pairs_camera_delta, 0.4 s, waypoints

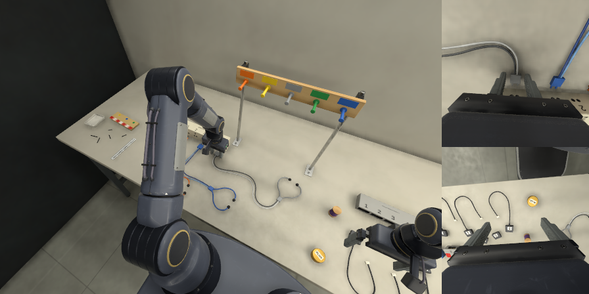R 404 286 517, 0 62 79, -89 -36 29, 110. L -20 31 928, 4 55 83, -88 -37 29, 40. Base. Camera 769, 0 -61 -79

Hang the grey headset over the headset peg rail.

R: position x=+0 y=+0 z=+0 rotation rx=+0.1 ry=+0.0 rz=+0.0 | L: position x=-1 y=-5 z=-9 rotation rx=+0.1 ry=+0.0 rz=+0.0 | base forward=+0 left=+0 turn_left=+0.0
